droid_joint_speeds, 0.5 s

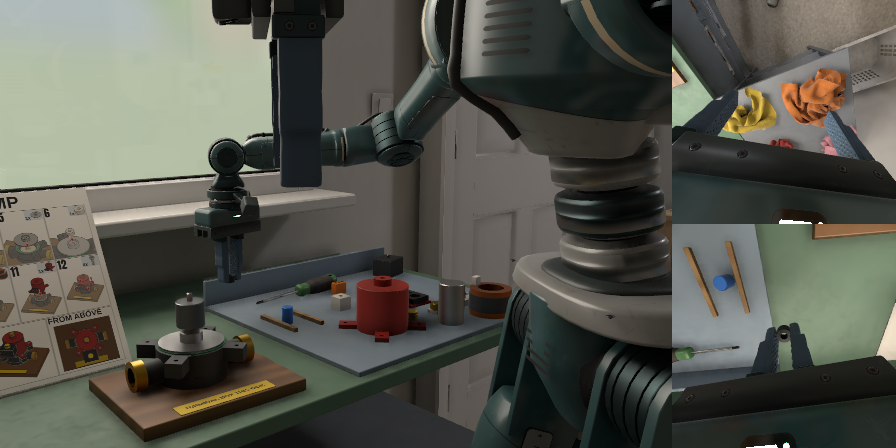R joints 16 56 -19 83 58 -87 54, 417 -476 105, 0 0 -100, 75 66 0, 16. L joints 102 72 -90 127 100 -97 56, 345 282 365, 0 0 -100, 0 100 0, 110. Torso joints 491. Base. Camera 369 683 393, -12 -98 -17, -99 12 0

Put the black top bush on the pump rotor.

[0.29, -0.28, -0.22, 0.41, -0.16, -0.41, 0.38, 0.89, 0.00, 0.00, 0.00, 0.00, 0.00, 0.00, 0.00, 0.00, 0.000, 0.000, 0.000, 0.000]
